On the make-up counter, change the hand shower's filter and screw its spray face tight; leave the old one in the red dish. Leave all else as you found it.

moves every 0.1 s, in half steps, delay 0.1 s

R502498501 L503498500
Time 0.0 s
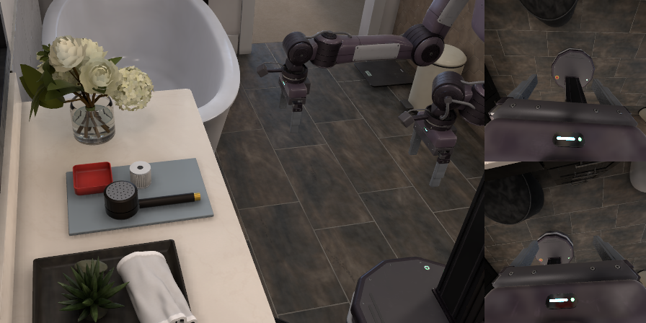C538 R545732589500600500482500598110e633681612 L621718524500600500482500598110e706679499

B502498502
B506493509
B512487518
B519481528
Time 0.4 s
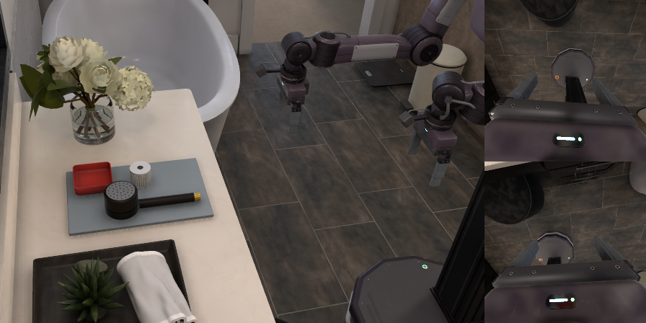C538 R544731588500600500480500598110e631680612 L620718524500600500480500598110e706679500

B525475536
L496500505 B531469543
B535465549
R502500501 B540461556
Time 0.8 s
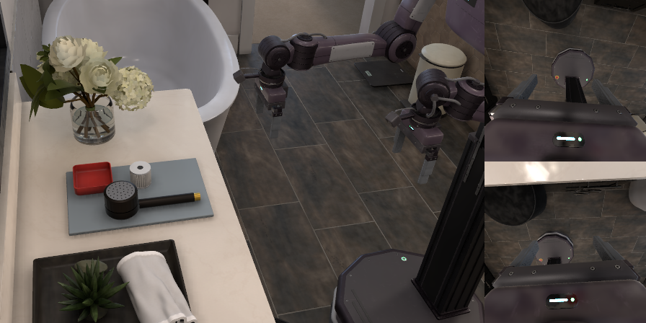C538 R530731582500600500471500596110e614680614 L612718526500600500471500596110e700679511

B543458561
B546456565
B548454567
B549453569
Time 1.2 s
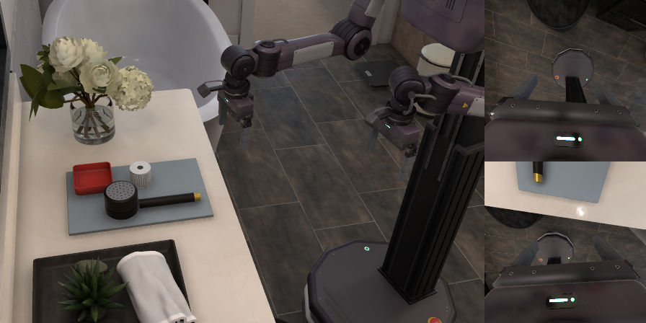C538 R504732565500600500451500587110e584680614 L597718527500600500451500587110e688679528

B549453569
B549454568
B547455566
B544457562
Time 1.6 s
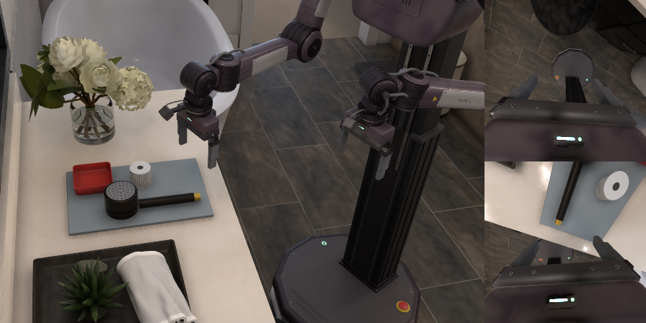C538 R482732542500600500434500575110e550680607 L580718525500600500434500575110e670679545

B541460558
B537464553
B532468546
B527472539
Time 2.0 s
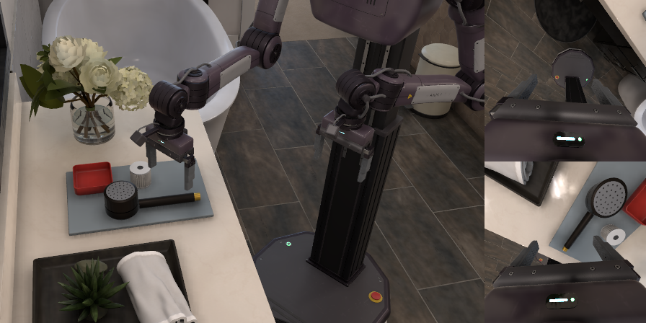C538 R469732520500600500422500563110e524681596 L568718520500600500422500562110e652679556

B522478531
B516484522
B509490513
hold
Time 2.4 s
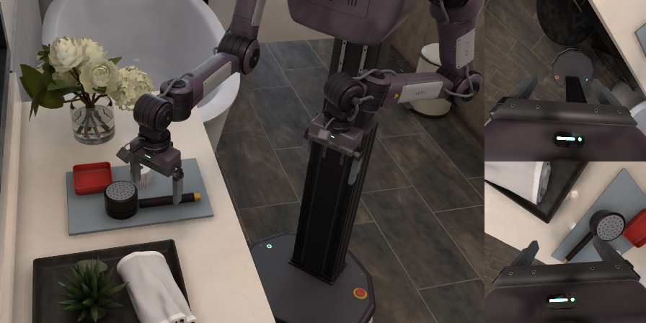C538 R463732509500600500417500556110e509681588 L562718517500600500417500556110e642679561

hold
hold
hold
hold
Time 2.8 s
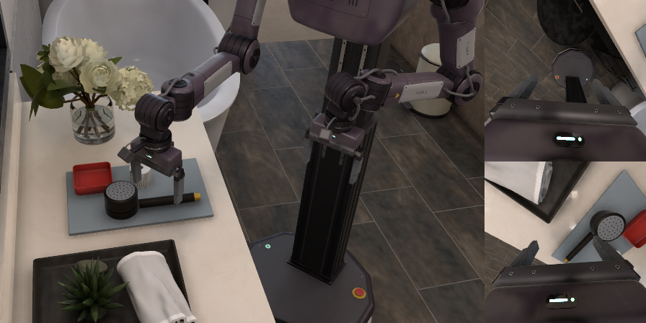C538 R464731509500600500417500555110e508681587 L563718517500600500417500555110e641679561

hold
hold
hold
hold
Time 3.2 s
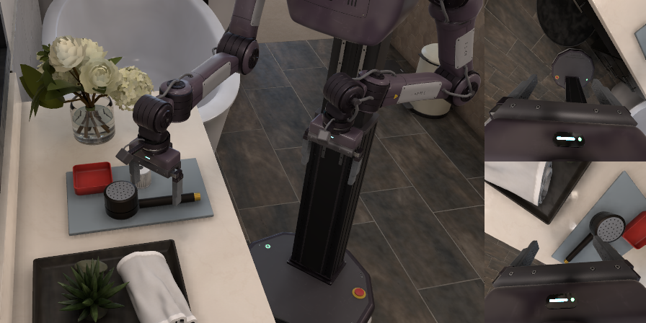C538 R463732508500600500417500555110e508680587 L562718517500600500417500555110e640679561

R503500503 L503500503
R502510501e498510496 L502512501e496514499
R500526500e498528496 L500528500e496532499
R500540500e498540496 L500540500e496542499
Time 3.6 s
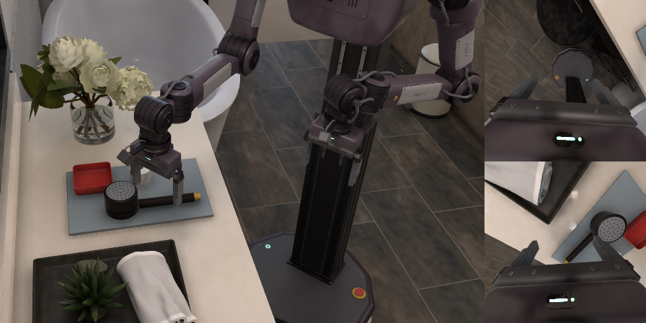C538 R463734508500600500417500555110e508681587 L563720517500600500417500555110e640680561

R499544502e500540497 L500542500e497544500
R502538501e498540499 L500538503e497542500
R503524503e498532499 L502526504e496534499
L503510503
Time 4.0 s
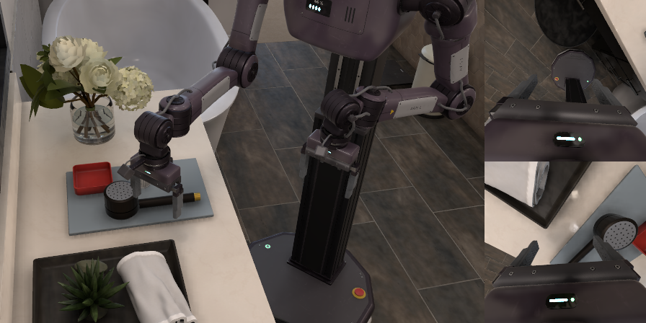C538 R463743508500600500417500555110e508690587 L562729517500600500417500555110e640689561

R500500503
hold
hold
hold
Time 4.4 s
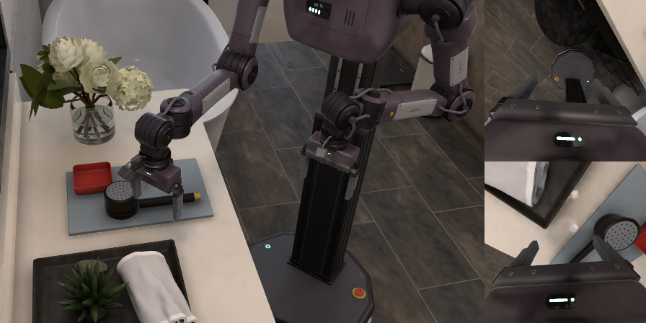C538 R463743508500600500417500555110e508692587 L563730517500600500417500555110e640691561

R496498505500522500500 L485502506497506503460
R492496509500548500500 L467504512494512508460
R483494514500572500500 L441508518491518514460
R474492522500588500500 L417512528489522517500
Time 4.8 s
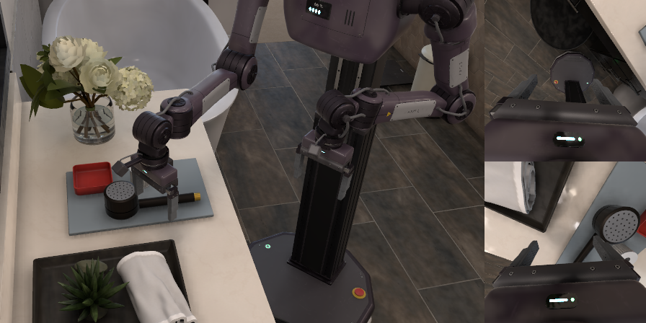C538 R462743510500600500433500574110e508692587 L557731518496600497420499560110e640691559

R465490530500594500500 L402512534489524517500
R458490535500596500500 L395514536489524517463
R454490537500596500500 L393514536489524520500
R453492539500596500500 L394516534489524520500
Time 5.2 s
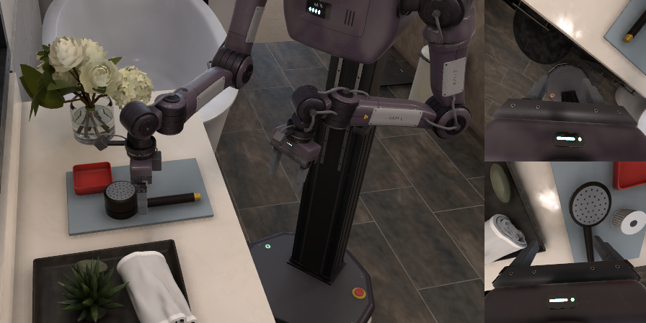C538 R453741516500600500499500600110e505692589 L536734525483598490433496574062e634694547

R457494537502596501500 L394516534489524520500
R463496532502596501500 L393518536488524518500
R468498526500596500500 L394522534488524518500
R474500522500594500500 L395526530490524518500
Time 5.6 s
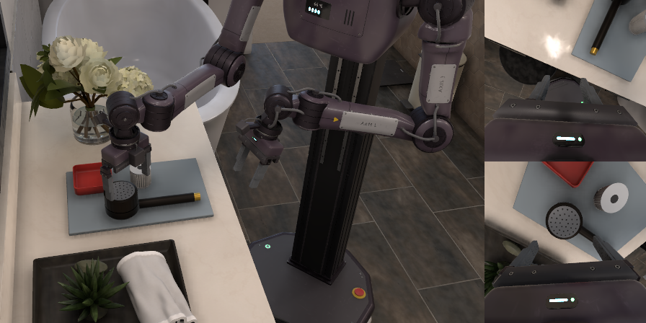C538 R444740523500600500567500574110e500691589 L512738532469594486448496585061e621695534

R480502518502594501500 L397530527490524518500
R486504514502596501500 L403532526489524520500
R492506509500596500500 L421532518489524520500
R496506505500590500500 L440530510489524517500
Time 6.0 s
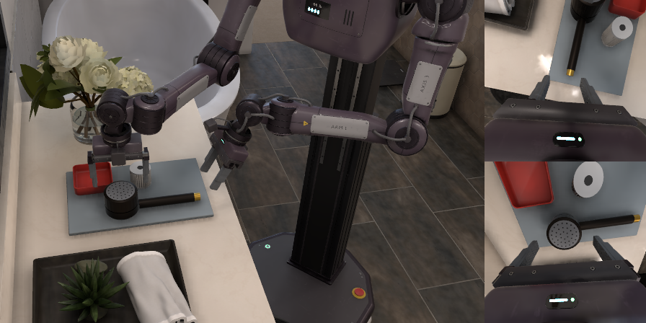C538 R439741527500600500600500510110e496689587 L490746538454588485464497593061e606693527

R500506503502566501500 L461524504491518514500
R502502501502540501500e502496488 L476518501495512509500
R503500503500518500500 L489512501
R503500503 L496504502
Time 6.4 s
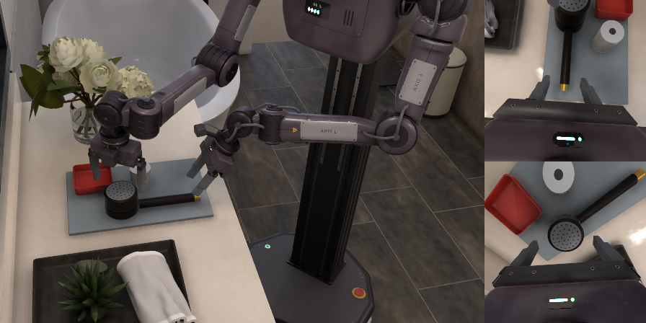C538 R438743527500600500594500466110e496687584 L482751538446583486476500597061e599691525

hold
L502500501
L503500500
hold
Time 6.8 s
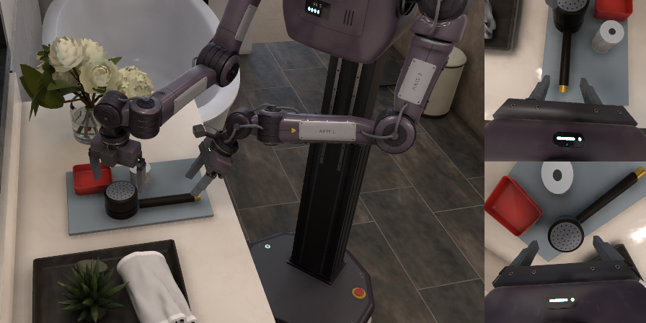C538 R438743527500600500594500466110e496688584 L481752538446583486476500597061e598691525

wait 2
R506496502 L504498501
R506494502
L504498501
L504498501
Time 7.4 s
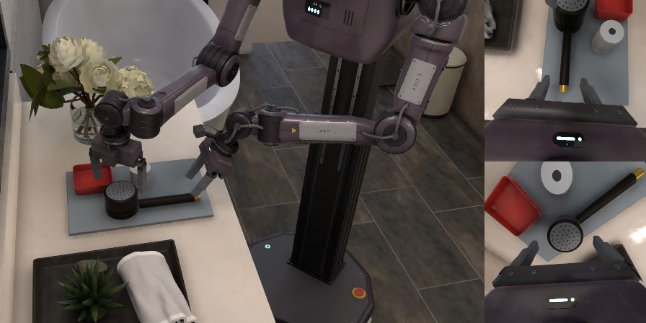C538 R439743527500600500594500466110e496688584 L482752538446583486476500597061e599691525

R504498501
hold
R503500503500506500500 L500500500
R503508503500524500500e506500489 L496506499
R503518500500546500500e515500481 L493514496
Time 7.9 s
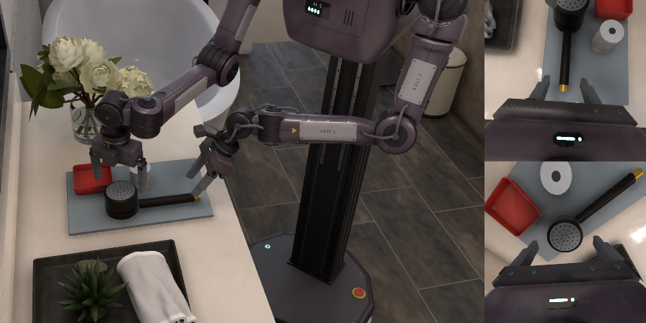C538 R439743527500600500594500465110e496688584 L482752538446583486476500597061e599691525

R503528500500564500500e521494468 L485524496
R503532500502576501500e525488454 L481530495
R503534500502582501500e525482448 L481530495
R503530500499582502487e524480449 L484524494502500501480
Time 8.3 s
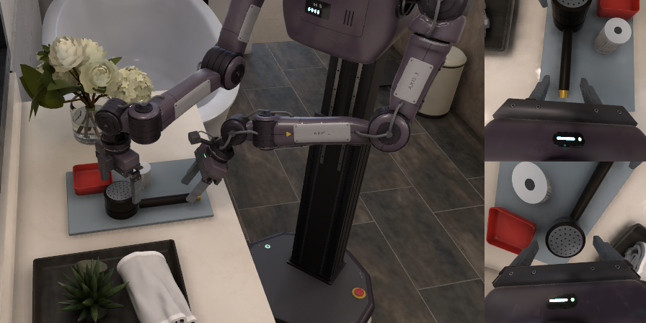C538 R439749527501600500568500427110e500687578 L478757537446583486476500597061e595691526

R503522503499580502500e517480454 L488518495
R503512503502570501500e508482465 L494512498
R503504500502550501500 L499506502
R503502500500528500474 L500502503499500502460
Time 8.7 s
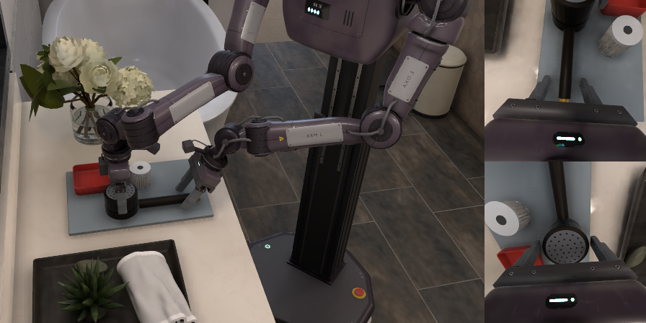C538 R439755527500600500515500401097e505683569 L475762536445583487476499597055e591690528

L502500501499500502472
hold
hold
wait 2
R502496501500456500500 L503498500501500498500
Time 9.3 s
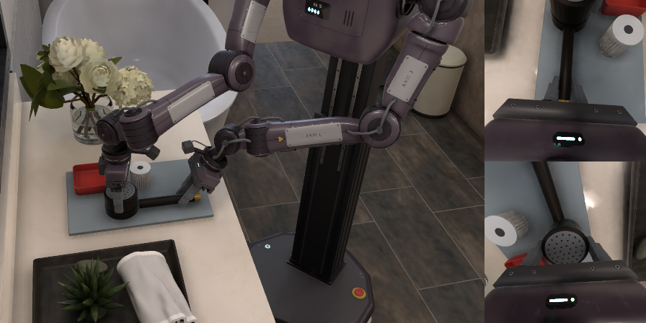C538 R439755527500600500503500400082e505682568 L475762536445582486476500597025e590690528

R502496501500414500500
R503496503499396502500e493522540 L503500500500500497500
R503496503499394502500
R503496503500396500500
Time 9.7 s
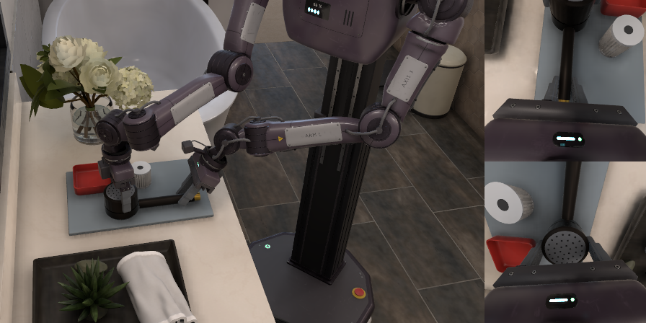C538 R439755527500600500552500414082e504686573 L475762536445583486475500597025e590690528

R503496503500396500500 L503502500501500496500
R503496503500396500500
R503496503500398500500
R503496503500398500500
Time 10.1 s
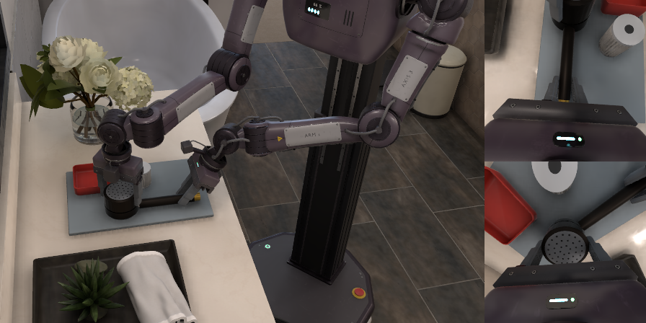C538 R439755527500600500597500477082e503689581 L475762536446583487476500597025e590690528

R503496503500396500500
R502496501500396500500
R502496501500396500500
R502496501500396500500
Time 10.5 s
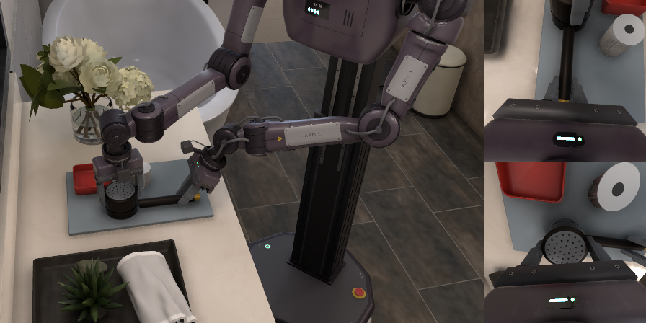C538 R438755527500600500585500553082e504691587 L475762536446583487476500597025e590690528

R502496501500398500500
R503496503500398500500
R503496503500398500500
R504496501501396498500
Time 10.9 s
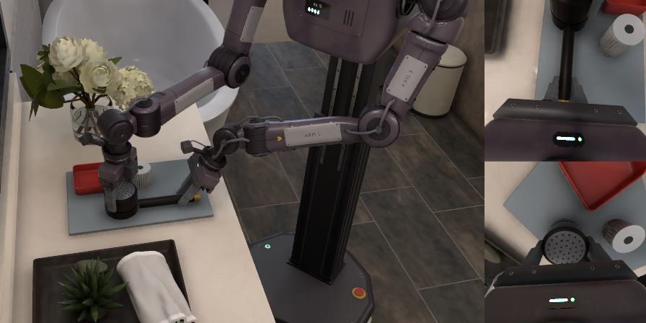C538 R438755527500600500523500597082e504692590 L475762536446583487476500597025e590690528

R504496501501396498500
R504496501501398498500
R503496503501398498500
R503496503501396498500e474492497
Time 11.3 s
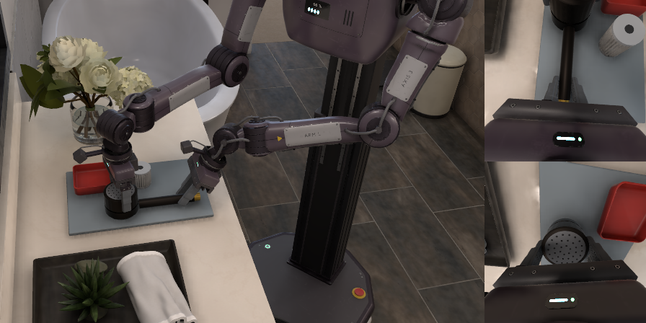C538 R438755527500600500447500585082e502692592 L475762536446583487476500597025e590690528

R503496503501396498500
R503496503501398498500
R504496501501398498500
R504496501501398498500
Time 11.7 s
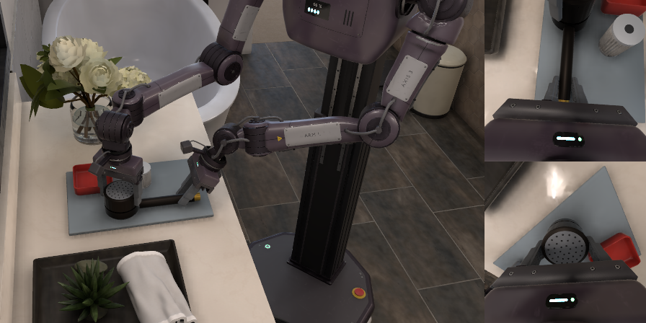C538 R438755527500600500403500522082e498691592 L475762536446583487476500597025e590690528

R504496501500398500500
R504496501500396500500
R504496501502396501500
R502496501502398501500
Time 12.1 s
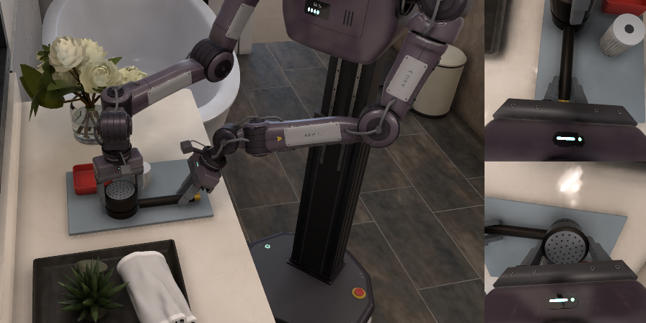C538 R439755527500600499416500446082e491689592 L475762536447583487476500597025e590690528

R502496501502398501500
R502496501502398501500
R503496503500398500500
R503496503500398500500
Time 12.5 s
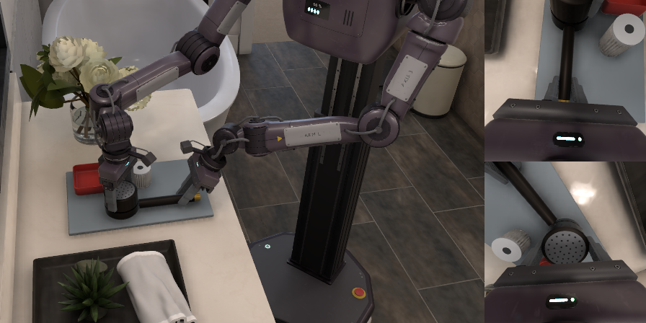C538 R439755527500600500478500402082e482684593 L475762536447584487476500597025e590690528

R503498503502404501512
R503498503500442500500
R503498503500480500500
hold
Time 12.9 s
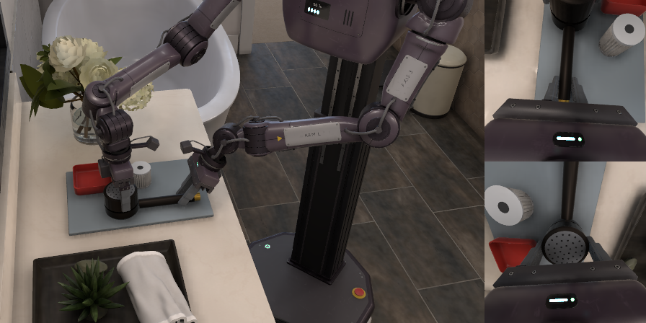C538 R439755527501600500539500408082e475679594 L475762536447584487476500597025e590690528

hold
R501496498
hold
hold
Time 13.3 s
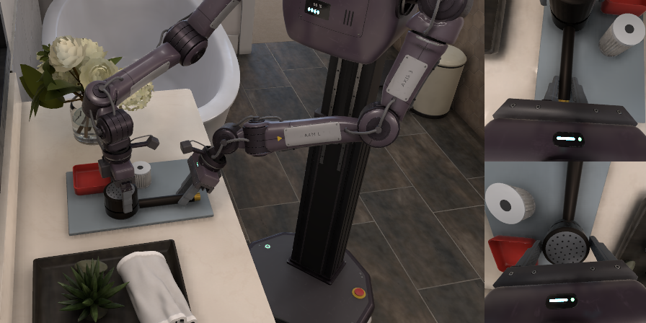C538 R439755528501600500543500410094e475679594 L475762536447584487476500597025e590690528

hold
R503498500499548502500e518510494
R503498500499594502500
R504498501500608500500
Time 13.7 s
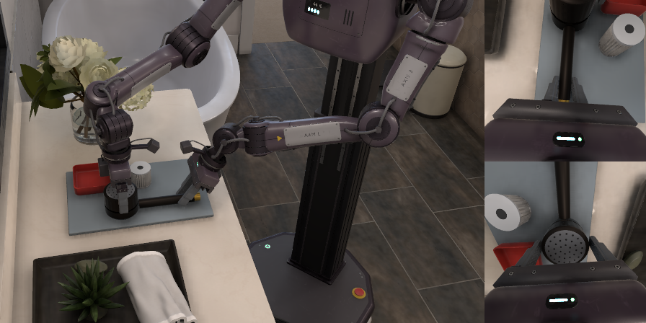C538 R439755527500600500519500402094e477680594 L475762536447584487476500597025e590690528

R504498501500608500500
R503498500500610500500e541524488
R502498501502610501500
R503498500502608501500
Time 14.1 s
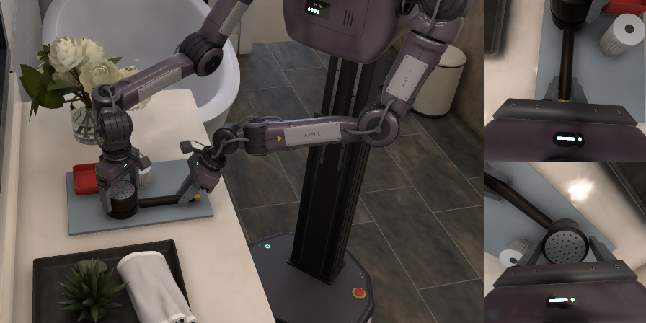C538 R439755527500600500440500420094e485685592 L475762536447584487476500597025e590690528

R503498500500608500500
R503498503500608500500
R502498501500608500500
R503498500502608501500
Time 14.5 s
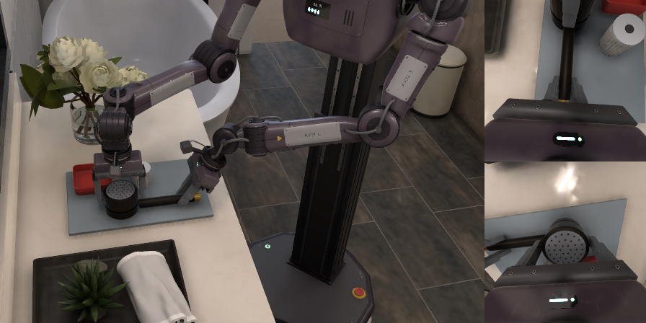C538 R439755527501600500400501491094e494690591 L475762536447584487476500597025e589690528

R501496498502610501500
R503498500499608502500
R502498501499608502500
R503498500502608501500
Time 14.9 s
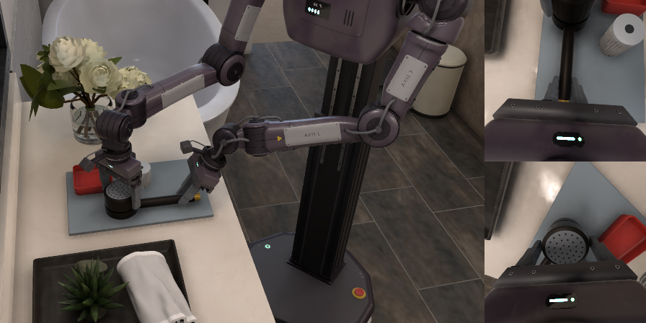C538 R439755527500600500426500568094e500692592 L475762536447584487476500597025e589690528

R503498500502608501500
R500498500500610500500
R502498501500610500500
R503498500502608501500
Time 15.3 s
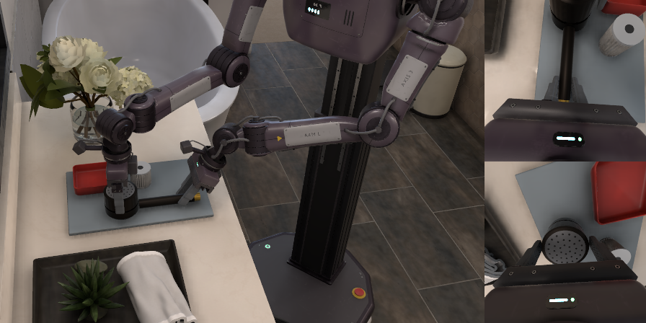C538 R439755527501600500501500600094e503692591 L475762536447584487476500597025e589690528

R503498500502608501500
R502498501499608502500
R502498501499610502500
R503498500502608501500
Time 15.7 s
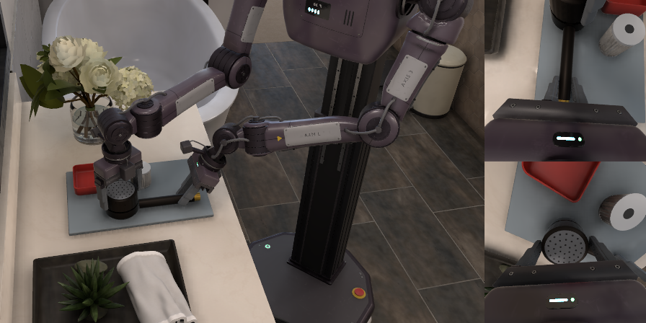C538 R439755527500600500575500566094e504692589 L475762536447584487476500597025e589690528

R503498500502608501500
R502498501500608500500
R502498501500608500500
R501498498500610500500e495484468
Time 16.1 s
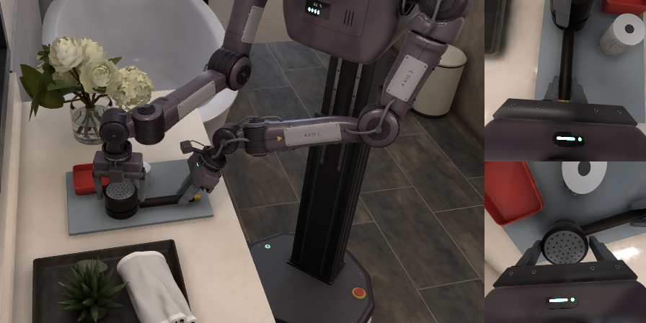C538 R439755527500600500599500489094e504690584 L475762536447584487476500597025e589690529

R503498500500610500500
R502498501502608501500
R503498500502600501500
R504498501500562500500
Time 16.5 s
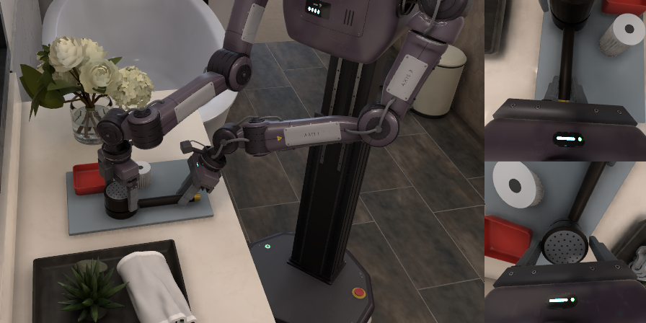C538 R439755527500600500559500419094e504687576 L475762536447584487476500597025e589690529

R503498503500520500500
hold
R502498501500498500477
hold
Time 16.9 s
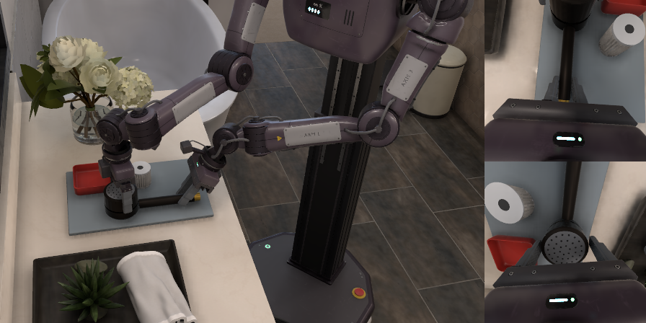C538 R439755527500600500543500410094e504685573 L475762536447584487476500597025e589690529

hold
hold
hold
R503496500
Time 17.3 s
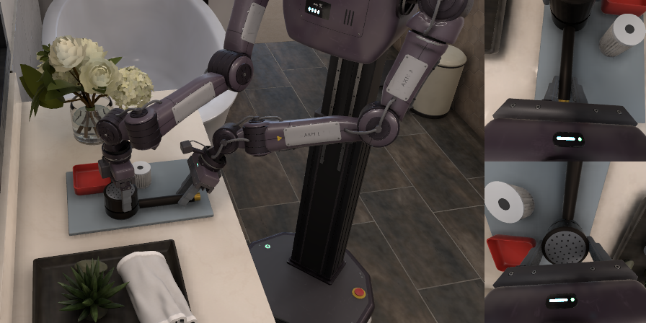C538 R439755527500600500544500410082e504685573 L475762536447584487476500597025e589690529

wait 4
R501496498
hold
hold
R501496498500454500500
R501496498500408500500
R502496501500392500500e493520540
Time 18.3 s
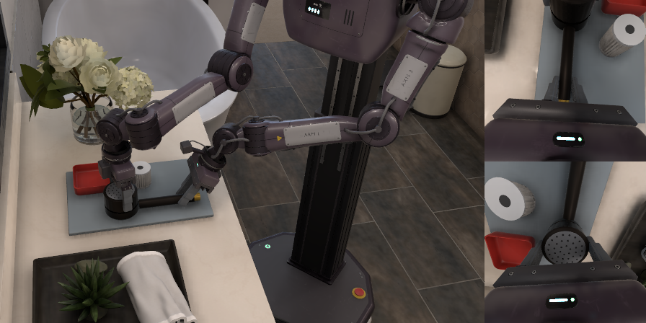C538 R439755527500600500556500417082e504686574 L475762536447584486475500597025e589690529

R502496501500390500500
R502496501500390500500 L503500503500502500500
R503496500500390500500
R502496501500390500500
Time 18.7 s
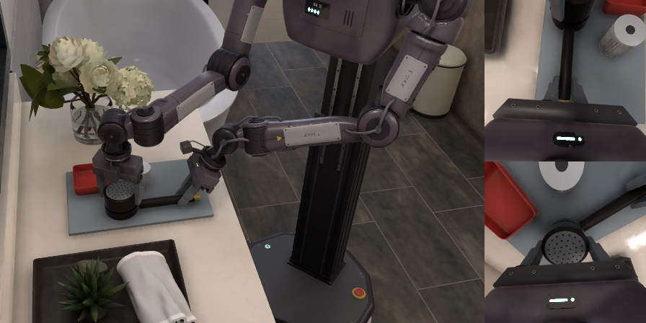C538 R439755527500600500599500485082e503690583 L475762536447584486475500597025e589690529

R503496500500390500500
R503496503500392500500
R503496503500392500500
R504496501500392500500
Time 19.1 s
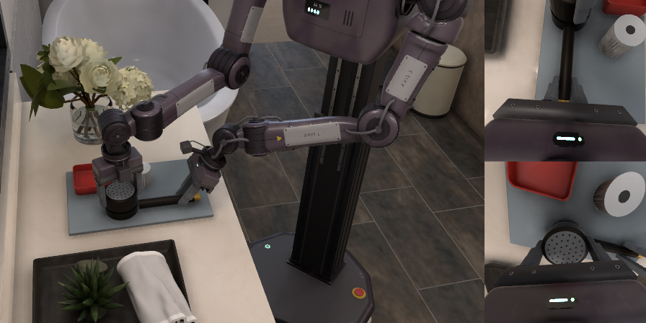C538 R438755527500600500577500564082e504692588 L475762536447584486475500597025e590690528

R504496501500392500500
R504496501500390500500
R504496501500390500500
R504496501500392500500
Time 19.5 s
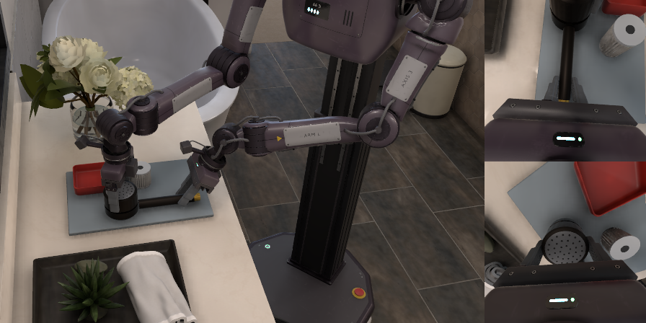C538 R438755527500600500505500600082e503692591 L475762536447584486475500597025e590690528

R504496501500392500500
R504496501500390500500
R504496501500390500500
R504496501500392500500e471488494
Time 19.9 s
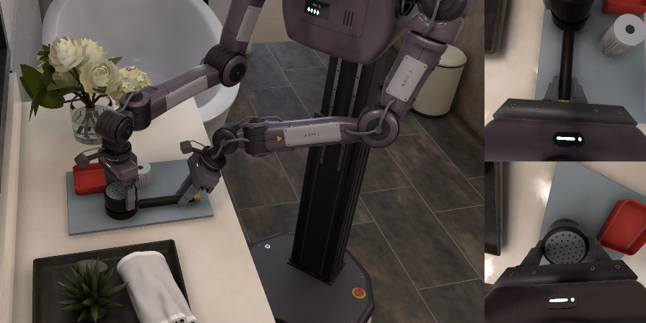C538 R438755527500600500429500570082e501692592 L475762536447584486475500597025e590690528

R504496501500392500500
R503496500500390500500
R502496501500390500500
R502496501500392500500
